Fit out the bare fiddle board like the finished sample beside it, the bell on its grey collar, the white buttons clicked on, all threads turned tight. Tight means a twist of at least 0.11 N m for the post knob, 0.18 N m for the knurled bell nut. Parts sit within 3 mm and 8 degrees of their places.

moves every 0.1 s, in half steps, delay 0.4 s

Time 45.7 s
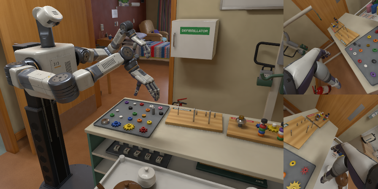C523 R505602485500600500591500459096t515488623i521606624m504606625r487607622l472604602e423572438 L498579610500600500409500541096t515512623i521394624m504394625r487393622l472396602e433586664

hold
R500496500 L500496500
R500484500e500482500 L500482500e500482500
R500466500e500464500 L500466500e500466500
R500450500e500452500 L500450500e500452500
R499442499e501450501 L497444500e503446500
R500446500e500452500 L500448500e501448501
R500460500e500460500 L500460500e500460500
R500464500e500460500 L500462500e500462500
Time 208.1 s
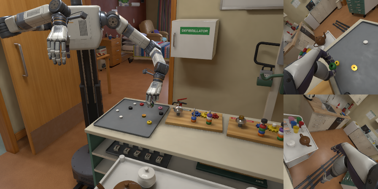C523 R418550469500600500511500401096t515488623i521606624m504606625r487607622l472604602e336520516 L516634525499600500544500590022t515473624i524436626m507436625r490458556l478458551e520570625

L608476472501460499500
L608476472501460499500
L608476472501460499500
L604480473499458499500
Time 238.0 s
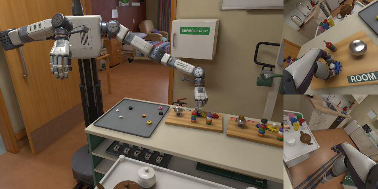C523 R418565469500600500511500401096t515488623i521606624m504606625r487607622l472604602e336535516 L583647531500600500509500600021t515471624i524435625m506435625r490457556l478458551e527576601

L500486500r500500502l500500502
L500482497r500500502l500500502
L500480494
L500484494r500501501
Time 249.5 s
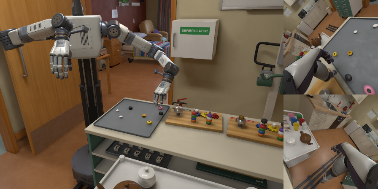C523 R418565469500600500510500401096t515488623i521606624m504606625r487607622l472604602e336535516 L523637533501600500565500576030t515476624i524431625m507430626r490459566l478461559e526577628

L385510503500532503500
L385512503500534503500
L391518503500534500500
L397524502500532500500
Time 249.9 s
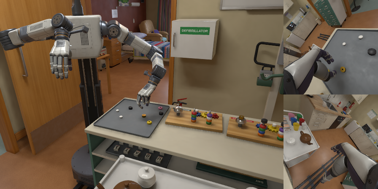C523 R418565469500600500510500401096t515488623i521606624m504606625r487607622l472604602e336535516 L499639534501600500582499558030t515476624i524431625m507430626r490459566l478461559e524580625

L425536501500522500500
L460548501
L487542502499502501500
L499524501
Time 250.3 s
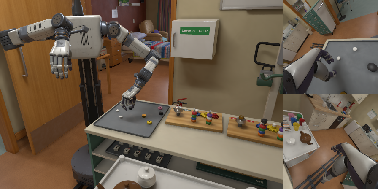C523 R418565469500600500510500401096t515488623i521606624m504606625r487607622l472604602e336535516 L476642534500600500593500537030t515476624i524431625m507430626r490459566l478461559e520587618

hold
hold
hold
L500512500
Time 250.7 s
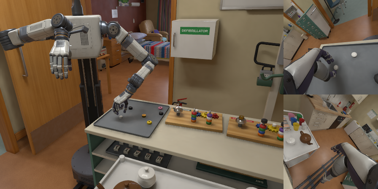C523 R417565469500600500510500401096t515488623i521606624m504606625r487607622l472604602e336535516 L466650535500600500596500527030t515476624i524431625m507430626r490459566l478461559e515593614

L501524499
L500528500
L501524499
L500516500
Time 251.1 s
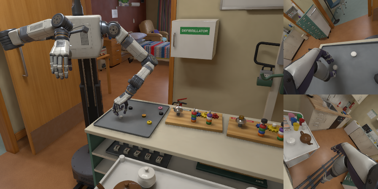C523 R418565469500600500511500401096t515488623i521606624m504606625r487607622l472604602e336535516 L466651535500600500596500527030t515476624i524431625m507430626r490459566l478461559e514593615

L500510500
hold
hold
hold
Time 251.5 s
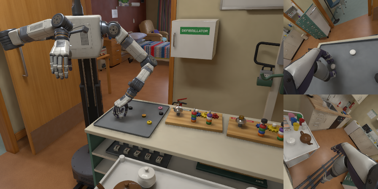C523 R418565469500600500510500401096t515488623i521606624m504606625r487607622l472604602e336535516 L466656534500600500596500527030t515476624i524431625m507430626r490459566l478461559e513595615

hold
Lm499500500
hold
L501500501
Lm500500499
hold
Lm501500500
hold
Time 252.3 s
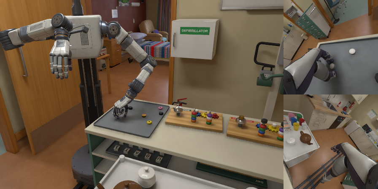C523 R418565469500600500511500401096t515488623i521606624m504606625r487607622l472604602e336535516 L466657534500600500596500527030t515476624i524431625m506430626r490459566l478461559e512595615

Lt500489500i500512500m500511500
Lm500512500
Lt500489500i500507500m500508500
Lt500501500i500502499
Lt501496499i499503499m500501499r500500499
Lt501492497i499506498m499504498r500500497l501500497
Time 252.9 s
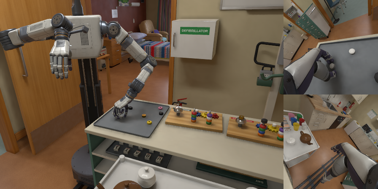C523 R418565469500600500511500401096t515488623i521606624m504606625r487607622l472604602e336535516 L466657535500600500596500527027t515474624i524433626m507432625r490459566l478461559e512595615

L503484500
L510454498t501490497i499506498m500504498r500500497
L530440497500490500500r500500497l501499498
L558450496500476500500l501499498
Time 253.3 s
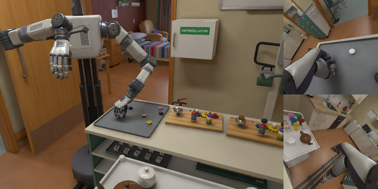C523 R418565469500600500511500401096t515488623i521606624m504606625r487607622l472604602e336535516 L466657535500600500596500527015t515469625i524440626m507439626r490459566l478461559e513595615

L579468497501464501500r500500497l500500498
L592476495501458501500r500500497l500500498
L596482494500458500500e517470538
L599482493500460500500r500499497l500499498e514474535
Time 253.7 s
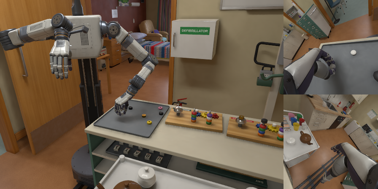C523 R418565469500600500511500401096t515488623i521606624m504606625r487607622l472604602e336535516 L469650534500600499596500530013t515468624i524441625m506440625r490460562l479460556e516592615

L597482495501460499500
L596482494501460499500
L596482494499460499500t500491498r499499499l500499499
L596482494499460499500
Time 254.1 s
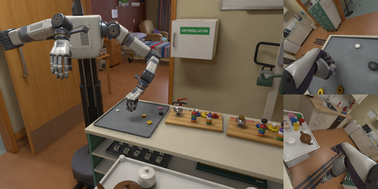C523 R418565469500600500511500401096t515488623i521606624m504606625r487607622l472604602e336535516 L486644533500600500584500554013t515468624i524441625m507440625r490460559l479460553e521585623

L597482495500458500500
L597482492500458500500i499505499r500499499
L596484494501460499500
L596482494501460499500
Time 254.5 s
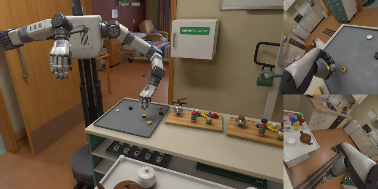C523 R418565469500600500511500401096t515488623i521606624m504606625r487607622l472604602e336535516 L506640532500600500566500576013t515468624i524441625m507440625r490459557l478459552e523580629

L597482495501460499500
L597482495500458500500
L599482493499458499500
L597482492499460499500
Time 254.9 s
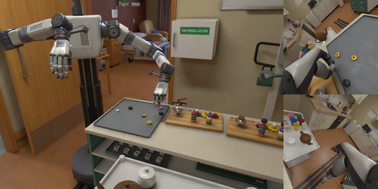C523 R418565469500600500511500401096t515488623i521606624m504606625r487607622l472604602e336535516 L526637531500600500541500591013t514468624i524441626m507440625r490458556l478458551e525577631

L596482494501460499500
L596480494501460499500
L596480494501458499500
L597482495500458497500
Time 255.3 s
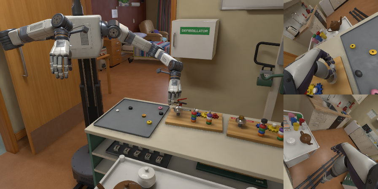C523 R418565469500600500511500401096t515488623i521606624m504606625r487607622l472604602e336535516 L546633530499600500513500599013t514468624i524441626m507440625r490457556l478458551e526575630

L595484495499460499500t502490497
L593486494500460500500
L586494493500460500500
L575508493501460499500
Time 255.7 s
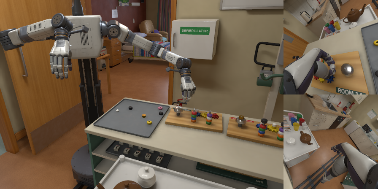C523 R418565469500600500510500401096t515488623i521606624m504606625r487607622l472604602e336535516 L566629529499600500484500599013t514468624i524441626m507440625r490457556l478458551e528573625

L562530495500468497500
L552556497500480497500
L537572499
L518574498
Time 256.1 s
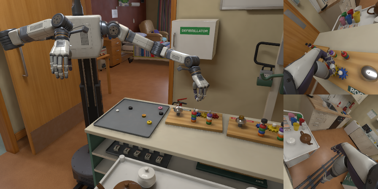C523 R418565469500600500510500401096t515488623i521606624m504606625r487607622l472604602e336535516 L584626528499600500457500590013t515468624i524440626m507440625r490457556l478458551e530571617

L504556498
L499530499
L500510500
hold
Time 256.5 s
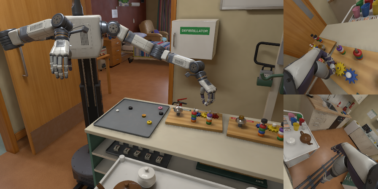C523 R418565469500600500510500401096t515488623i521606624m504606625r487607622l472604602e336535516 L596636527500600500443500582013t515468624i524440626m507440625r490457556l478458551e528574607

L500502500
hold
hold
hold
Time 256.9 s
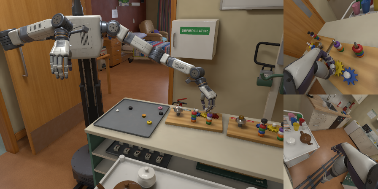C523 R418565469500600500511500401096t515488623i521606624m504606625r487607622l472604602e336535516 L596643527500600500443500582013t515468624i524440626m507440625r490457556l478458551e526577603

L499502499
L498506496
L500508497
L501510499
L500510500
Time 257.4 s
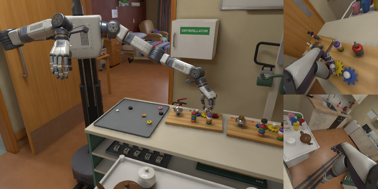C523 R418565469500600500511500401096t515488623i521606624m504606625r487607622l472604602e336535516 L596644527500600500443500582013t515468624i524440626m507440625r490457556l478458551e526577603

L499510499t500491498i499506498m500503500
L500508500
L500508500
hold
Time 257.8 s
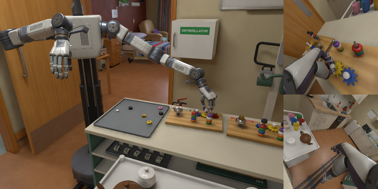C523 R418565469500600500510500401096t515488623i521606624m504606625r487607622l472604602e336535516 L596645526500600500443500582013t515468624i524440626m507440625r490457556l478458551e526578601

hold
L500502500
hold
hold
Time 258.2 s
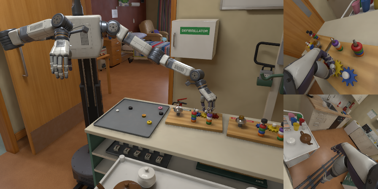C523 R418565469500600500511500401096t515488623i521606624m504606625r487607622l472604602e336535516 L596647526500600500443500582012t515468624i524441626m507440626r490457556l478458551e525578600

Lt501495499i499503499m500502499
Lt501500500i500500501m500501500
Lt500502500i500498500m500498500
Lt500504500i500496500m500495500
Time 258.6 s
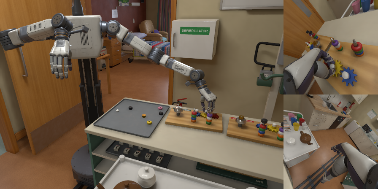C523 R418565469500600500511500401096t515488623i521606624m504606625r487607622l472604602e336535516 L596647526500600500443500582012t514468624i524441626m507440626r490457556l478458551e525578600

Lt500506500i500491500m500493500r500501502l500501501
Lt500504500i500493500r500503503l500500503
Lt501501500i499496500m500498500r500502506l500502505
Li499500499r500501504l500501503
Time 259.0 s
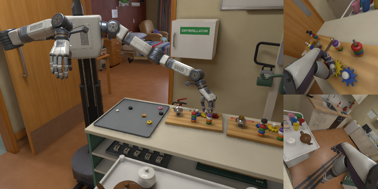C523 R418565469500600500511500401096t515488623i521606624m504606625r487607622l472604602e336535516 L596647526500600500443500582015t514469625i524440626m507439626r490457556l478458551e525578600

L500498500r500500503l501503504
Lr500500502l501501503
L500492500r500500502l501501503
L499486501r500500502
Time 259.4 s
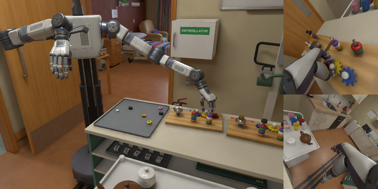C523 R418565469500600500510500401096t515488623i521606624m504606625r487607622l472604602e336535516 L596647526500600500443500582026t514474625i524433626m507433626r490460559l478459554e525578600

L500480500r500500502l500500501
L501482499r500500502
L503486497
L503494497
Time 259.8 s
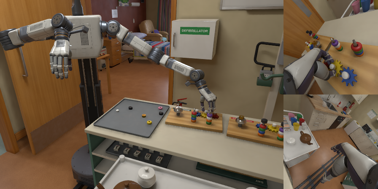C523 R418565469500600500511500401096t515488623i521606624m504606625r487607622l472604602e336535516 L596647526500600500443500582025t515473625i523433625m507433626r490460563l479461558e525578600

hold
hold
hold
Lt500494499i500504500m500506499
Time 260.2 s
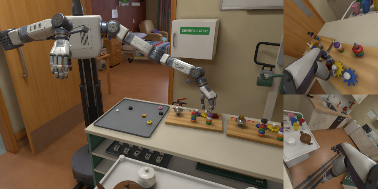C523 R418565469500600500511500401096t515488623i521606624m504606625r487607622l472604602e336535516 L596643526500600500443500582025t515473625i523433625m507433626r490460565l478461559e526577602

hold
Lt500495500i500505500m500506500
Lt500497500i500505500m500505500
Lt500497500i500505500m500505500
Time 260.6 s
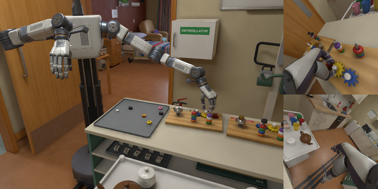C523 R418565469500600500511500401096t515488623i521606624m504606625r487607622l472604602e336535516 L597643526500600500443500582025t515473625i523433625m507433626r490460566l478461559e526577601

Lt500496500i500505500m500506500
Lt500496500i500505500m500505500
Lt500496500i500505500m500505500
Lt500496500i500505500m500504500
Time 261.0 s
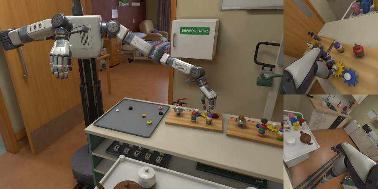C523 R418565469500600500511500401096t515488623i521606624m504606625r487607622l472604602e336535516 L597643526500600500443500582012t515467624i523439625m507441625r490460566l478461559e526577601

Lt500496500i500505500
Lt500496500
L500506500i500501500
L500512500t500492497i499505498m499505498
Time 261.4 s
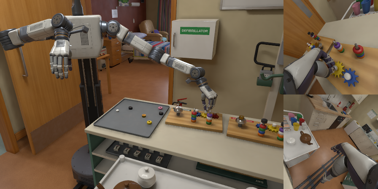C523 R418565469500600500511500401096t515488623i521606624m504606625r487607622l472604602e336535516 L597643526500600500443500582001t515463624i524445626m507447625r490460566l478461559e526577601

L500520500t502481492i497510496m499510495r500500498l501499498
L499528501t502477490i497512495m498512494r500500497
L497536500t502483494i498508497m499508497l501500497
L499544499t501489496i499504498m498504498r500500497l500500498
